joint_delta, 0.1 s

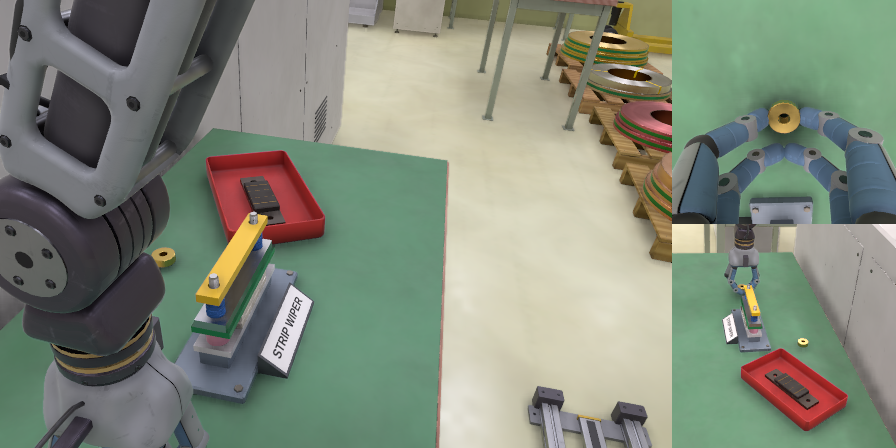R joints 4 30 124 0 27 -3, 754 -28 20, 0 0 -100, 100 -1 0, 24, tips 19 -19 146, 18 21 146, -18 7 142, -18 -7 142. Torso joints 340. Base. Camera 578 185 433, 12 -83 -54, -98 -19 6

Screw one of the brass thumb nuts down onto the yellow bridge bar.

R500454492500553500485t500509497i500487496m500501500r500499500 B500500500
